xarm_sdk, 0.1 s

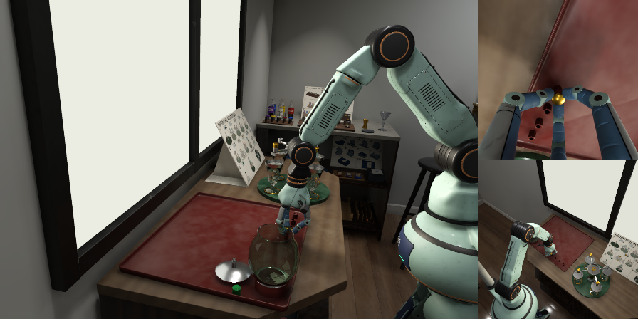R 440 89 39, 5 -1 -100, 100 -8 5, 15, tips 0 -16 144, 14 7 144, -13 8 144. Base. Camera 352 1049 562, 25 -92 -31, -96 -27 4
arm.set_servo_cartesian([440.2, 88.5, 39.0, 177.1, 0.2, 85.5])
arm.set_gripper_position(93)
arm.move_thumb(0.0, -16.1, 144.0)
arm.move_index(14.2, 7.2, 144.0)
arm.move_middle(-12.8, 8.2, 144.2)
base.move(0.0, 0.0, 0.0)

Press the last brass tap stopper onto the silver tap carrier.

arm.set_servo_cartesian([440.0, 89.0, 39.5, 177.0, 0.2, 85.5])
arm.set_gripper_position(4)
arm.move_thumb(0.0, -0.2, 136.1)
arm.move_index(-6.9, -3.6, 130.0)
arm.move_middle(8.2, -5.8, 129.2)
base.move(0.1, 0.2, 0.0)
